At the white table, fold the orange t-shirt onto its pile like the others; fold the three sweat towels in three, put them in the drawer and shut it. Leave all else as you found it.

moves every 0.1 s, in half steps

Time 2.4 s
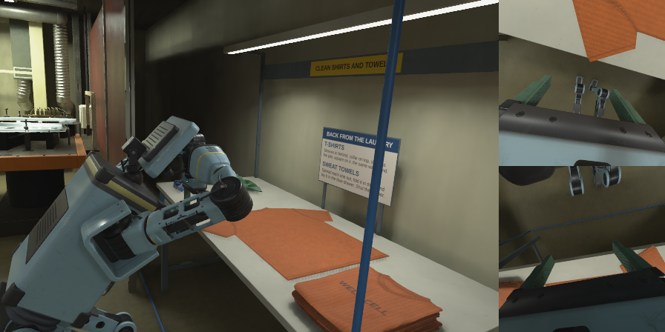C511 R457605542500600500450500587110e493571477 L445606622500600500550500413110e383572665

hold
E501490
E502465
E504433
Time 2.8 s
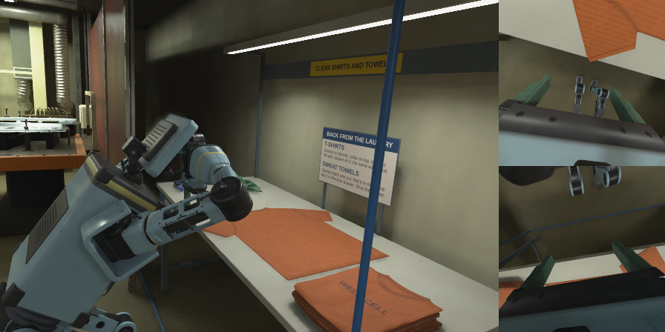C511 R457605542500600500450500587110e493571477 L445606622500600500550500413110e383572665

E506410
E506405
E505423
hold
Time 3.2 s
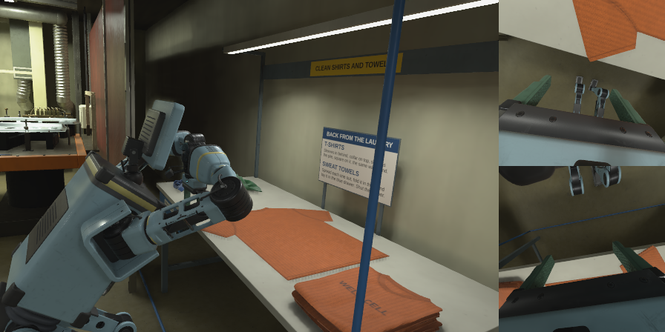C511 R457605542500600500450500587110e493571477 L445606622500600500550500413110e383572665

hold
hold
hold
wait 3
E500496
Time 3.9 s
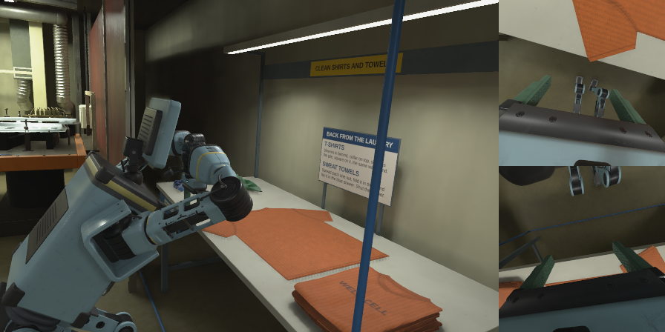C511 R457605542500600500450500587110e493571477 L445606622500600500550500413110e383572665

E500482
E500460
E502434
E543446
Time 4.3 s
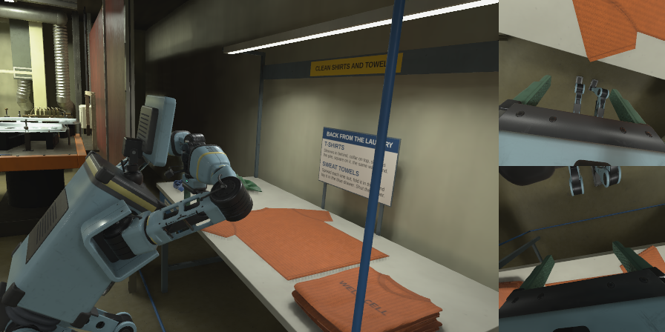C511 R457605542500600500450500587110e493571477 L445606622500600500550500413110e383572665

E589467
E631488
E656497
E669499
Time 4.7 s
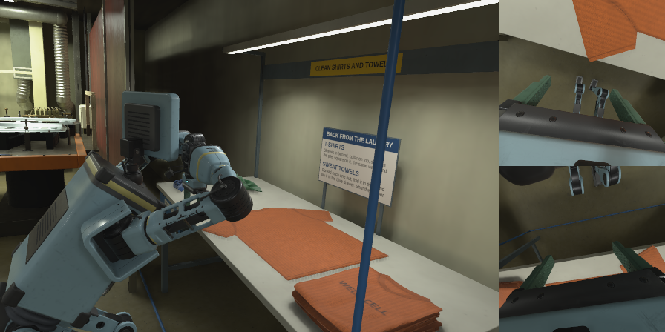C511 R457605542500600500450500587110e493571477 L445606622500600500550500413110e383572665

E654518
E601568
E551610
E518629
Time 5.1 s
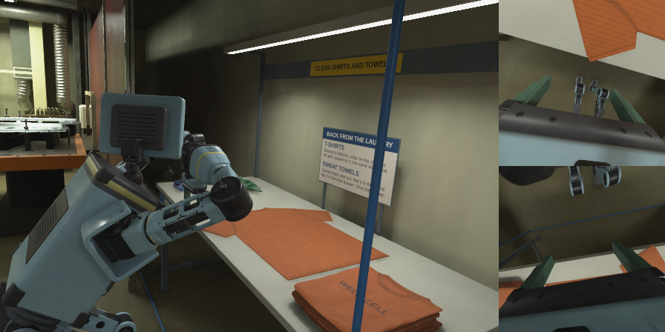C511 R457605542500600500450500587110e493571477 L445606622500600500550500413110e383572665

E505621
E501599
E500572
E500542
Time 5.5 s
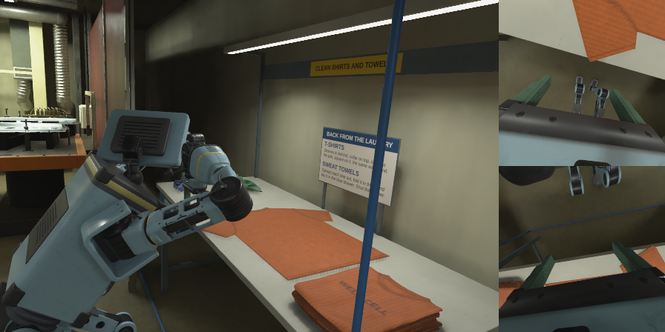C511 R457605542500600500450500587110e493571477 L445606622500600500550500413110e383572665

hold
hold
hold
hold
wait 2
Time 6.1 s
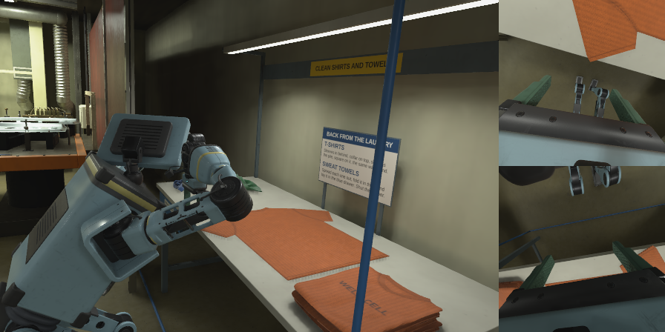C511 R457605542500600500450500587110e493571477 L445606622500600500550500413110e383572665

E500499
E500490
E500473
E500450
E500425
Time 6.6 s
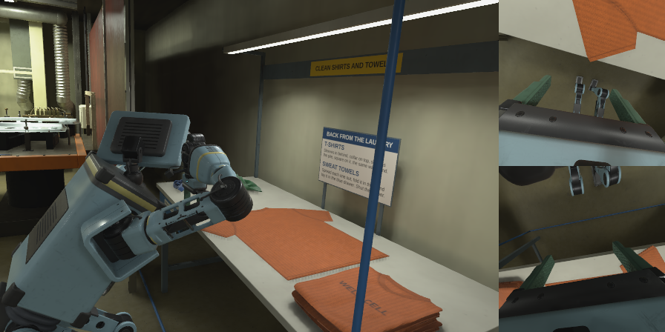C511 R457605542500600500450500587110e493571477 L445606622500600500550500413110e383572665

E500401
E500378
E493366
E439404
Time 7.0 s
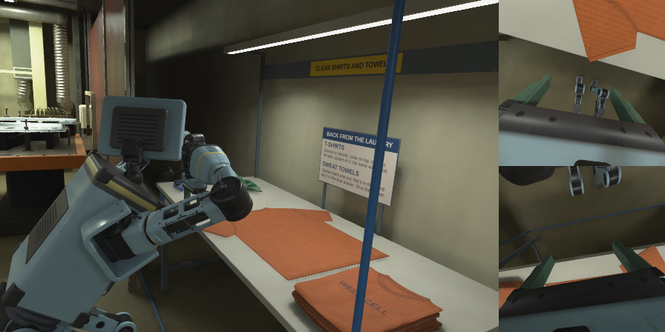C511 R457605542500600500450500587110e493571477 L445606622500600500550500413110e383572665

E384447
E341482
E324495
E320498
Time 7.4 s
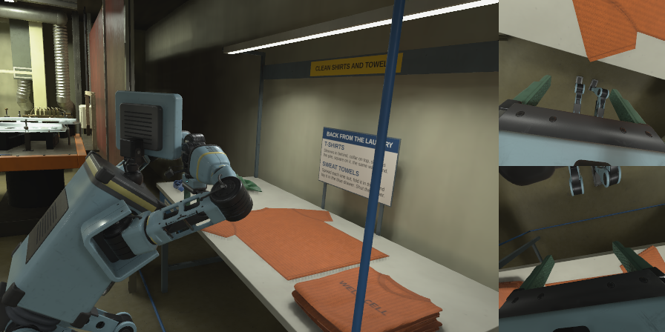C511 R457605542500600500450500587110e493571477 L445606622500600500550500413110e383572665

E333510
E389558
E443599
E480621
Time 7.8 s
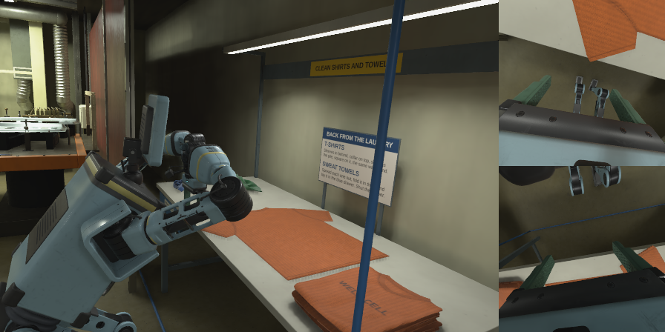C511 R457605542500600500450500587110e493571477 L445606622500600500550500413110e383572665

E494615
E498597
E500574
E500548
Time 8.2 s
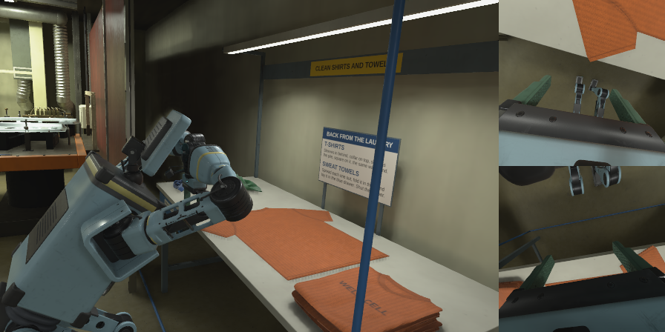C511 R457605542500600500450500587110e493571477 L445606622500600500550500413110e383572665

hold
hold
hold
hold
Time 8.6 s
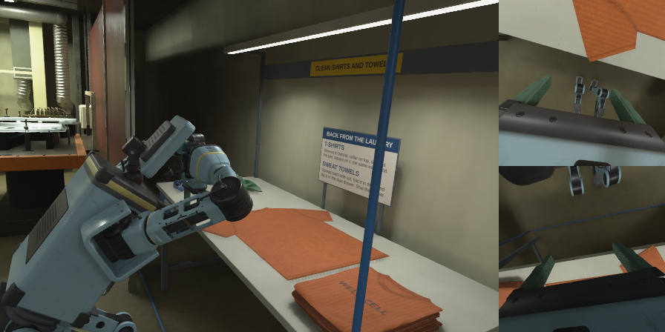C511 R457605542500600500450500587110e493571477 L445606622500600500550500413110e383572665

hold
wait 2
R518500491500508500497 L505506498500492500497
R537500483500516500493 L508510496500484500494
R550502479500520500500 L510514495500480500500
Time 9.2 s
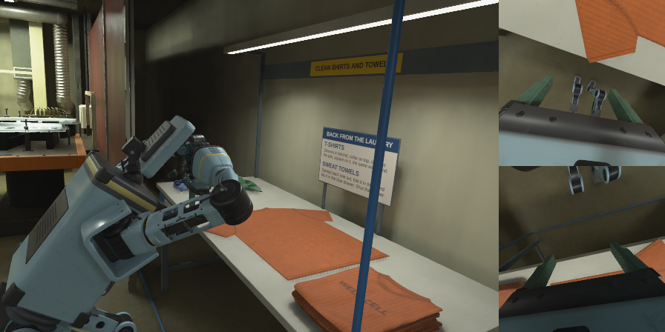C511 R461605540500600500455500589103e493572474 L445607621500600500555500416104e384572664

R553502480500522500496 L513514494500478500496
R556502479500524500500 L513516494500476500500
R558502478500526500496e497512461 L513516494500474500495
R560504478500528500500 L515518494500474500500
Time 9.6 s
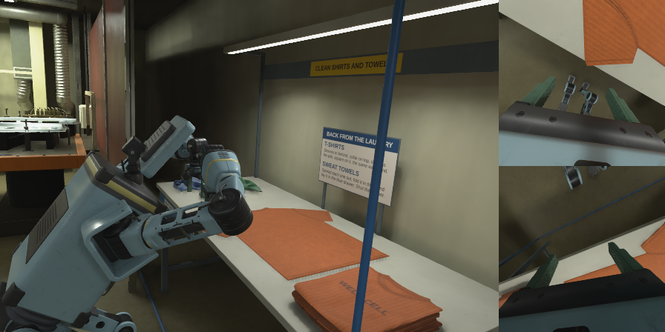C511 R474606535499600500474500597095e493576466 L449611620500600500570500429095e386573664

R562506479501528498495 L515518494500472500496
R565508478501530498500 L515520494500470500500
R565508478500530500495 L515520493500470500495e509494492
R567508478500530500500 L516520491500470500500
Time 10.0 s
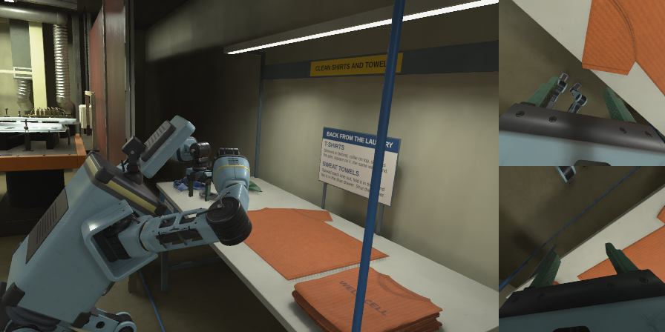C511 R488608530499600500496500600085e492580459 L452615619499600500584501447086e388572662

R566510480499532497495 L518520491500468500495
R565510482499532497500 L517522493500468500500
R567512483500532500494e495504484 L517522493500468500495
R567514483500534500500e498506489 L517522493499466497500
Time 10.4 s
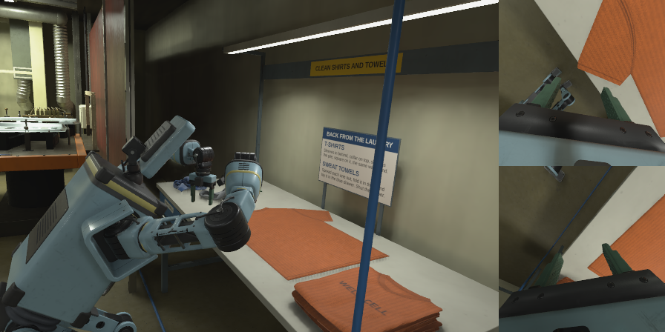C511 R502610526499600500521500598074e492582455 L456620617499600500595501468076e391573661

R567514485501534498495e500508494 L517522493501466498494
R563516490501532498500 L517522493500468500500
R563516490501532498495 L518520491500468500496
R560516491500532500500 L518520491500468500500
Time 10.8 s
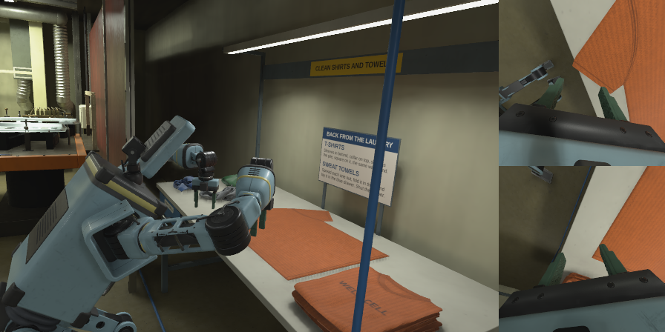C511 R516614523500600500544500590064e492584455 L459625615500600500600500493066e395573659

R558518492500534500496 L515522493500468500495
R554524495501532498500 L515520493500468500500
R554530495501530498496 L515520493500468500496e514498490
R552534497500530500500 L515520493500470500500e512496489
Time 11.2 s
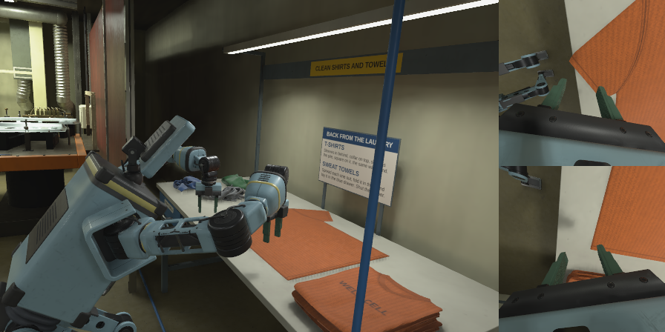C511 R528619521500600500564500577056e493586456 L463629613500600500599500517057e398573657

R549538498500528500496 L515518493500472500496
R547542499501526498500 L515518494500474500500
R542542500501526498497 L515516494501474498496
R540540501500524500500 L513516494500476500500
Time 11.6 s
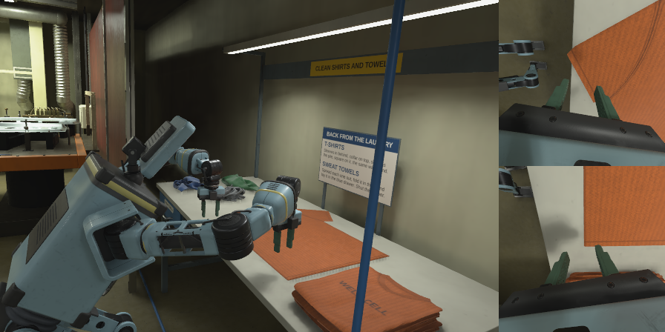C511 R538628521500600500578500562049e495590459 L466633612500600500593500536049e401574655

R537540502500522500497 L512514496500478500497
R533538503500522500500 L512514496500478500500
R527534503500518500500e504506512 L510512495500482500500
R516518501501510498500 L505508498500490500500
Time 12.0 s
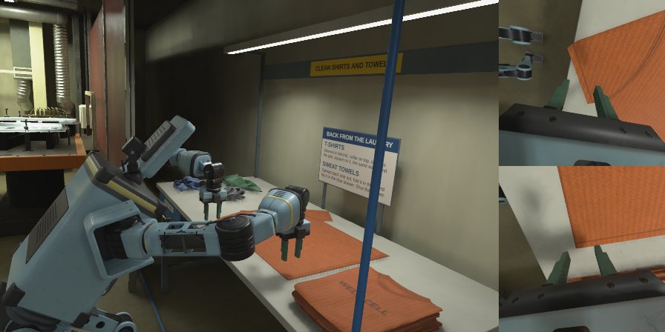C511 R544636521500600500586500551046e497592462 L468636611500600500587500549046e403574654

hold
hold
hold
R498512499 L500510500
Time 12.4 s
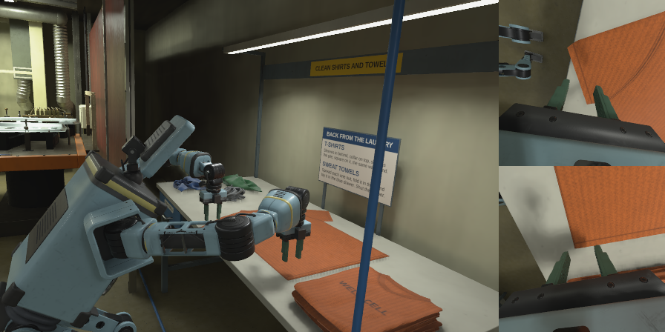C511 R544636521500600500587500550046e497592462 L468636611500600500587500550046e403574654

R496522499 L500522500
R496530499 L500530500
R496530499 L500530500
R496532499 L500532500
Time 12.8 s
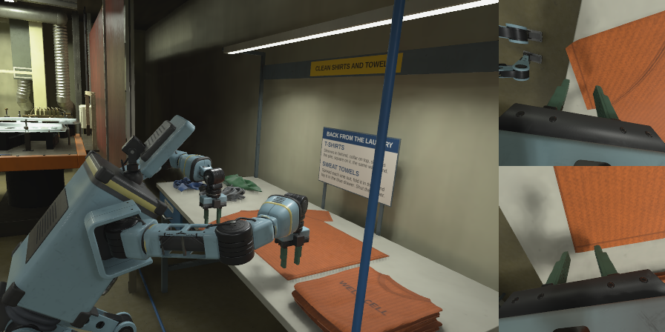C511 R544642521500600500586500550046e497595461 L468642611500600500587500550046e404577654

R497532497 L500532500
R499530497 L500528500
R498528499 L500526500
R499524502 L500524500e502506501
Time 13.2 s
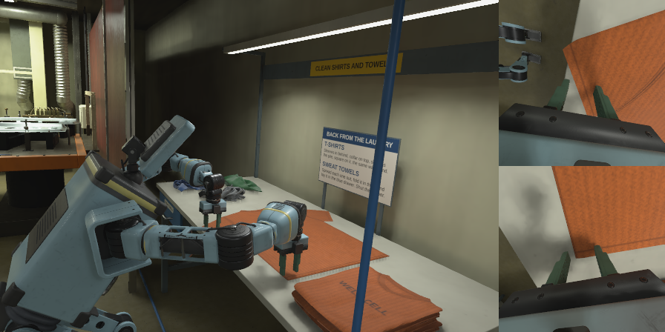C511 R543649521500600500587500550046e497597460 L468649611499600500587500550046e405580655

R500520500 L500522500e502506501
R500518500 L501516498e502506501
R500514500 L500514500e502506501
R500512500 L498516499e502506501
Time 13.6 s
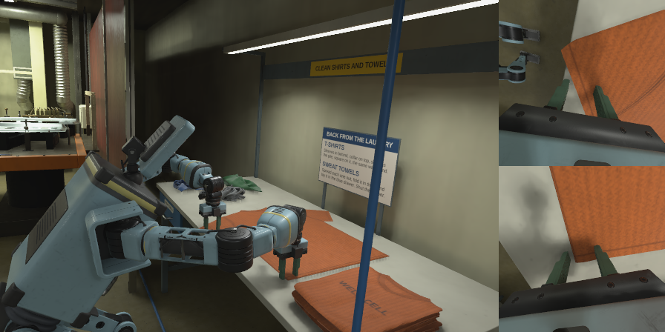C511 R543652521500600500587500550046e497599460 L469651611501600501587499550046e406581655

R500510500 L498518499e502506501
L498518499497500501500
hold
R502508501
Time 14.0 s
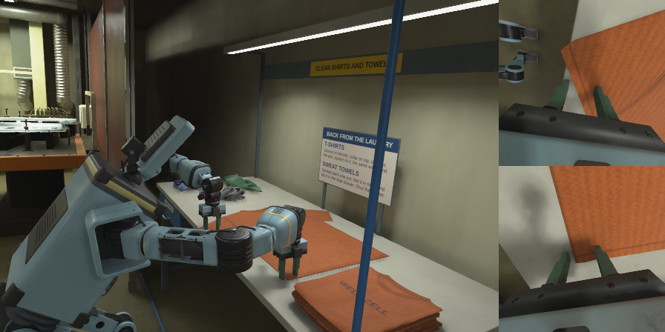C511 R543652521501600500587499550046e497600459 L469651611502600501586498550046e405581655

hold
R500508500499500502494 L498516499498500506494
R500506500 L500512500
L498508499
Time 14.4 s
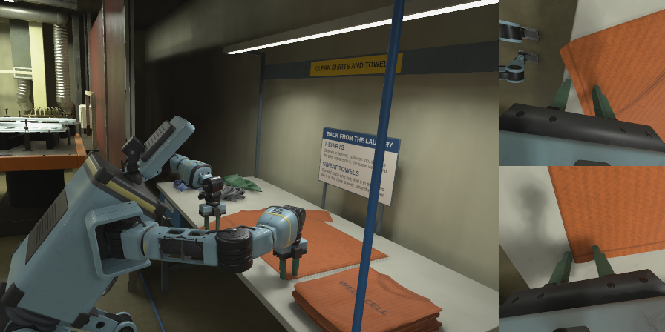C511 R543652521501600501587499550040e497600459 L469651611501600501586498550040e406581655

R500506500499500504492 L498506499499500504492
hold
R501506498499500502500
hold
hold
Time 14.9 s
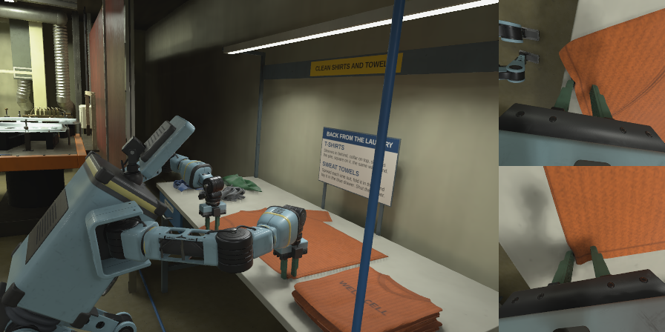C511 R543652521501600501587499550032e497600459 L469651611501600501586499550032e406581655

R500506500499500502494 L498506499499502502493
hold
hold
hold
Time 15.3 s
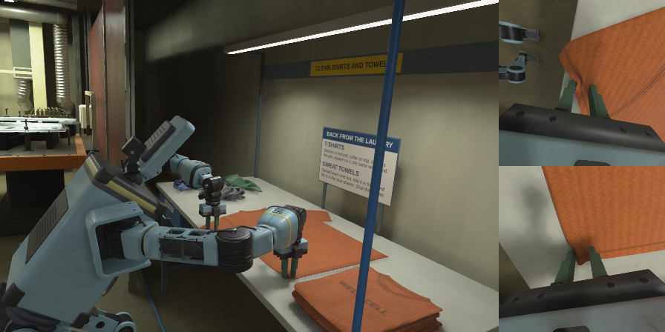C511 R543652521500600501587499550026e497600460 L469651611501600501587499550025e406581655

R500506500499500502493 L498508499497500501494
hold
hold
hold
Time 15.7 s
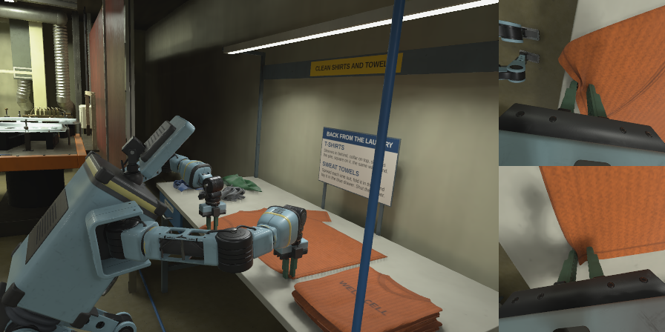C511 R543652521500600501587499550020e497600460 L469651611501600500587499550020e405581655

R499506497498500499493 L498508499499500502493
hold
R500506500499500502500
R500506500
